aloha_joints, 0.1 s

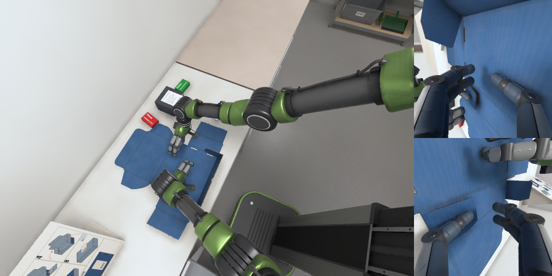R joints 0 35 32 12 -64 -95, 634 -92 45, 4 77 -63, -3 63 77, 31, tips 0 -25 145, 12 24 146, -12 24 146. L joints -17 20 55 9 -72 -75, 540 -45 31, 0 -75 -66, 0 66 -75, 26, tips 0 21 145, 12 -22 147, -12 -21 147. Torso joints 805. Base. Camera 323 132 903, 21 -37 -91, -90 -43 -4
[-0.304, 0.341, 0.966, 0.154, -1.257, -1.311, 0.20, 0.000, 0.021, 0.145, 0.012, -0.022, 0.147, -0.012, -0.021, 0.147, 0.000, 0.607, 0.554, 0.208, -1.123, -1.654, 0.25, 0.000, -0.025, 0.145, 0.012, 0.024, 0.146, -0.012, 0.024, 0.146, 0.805, 0.000, 0.000, 0.000]

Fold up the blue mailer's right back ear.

[-0.297, 0.337, 0.932, 0.167, -1.228, -1.329, 0.46, 0.000, 0.054, 0.147, 0.012, -0.022, 0.147, -0.012, -0.022, 0.147, -0.007, 0.594, 0.577, 0.207, -1.132, -1.645, 0.25, 0.000, -0.026, 0.145, 0.012, 0.024, 0.146, -0.012, 0.024, 0.146, 0.804, 0.000, 0.000, 0.000]
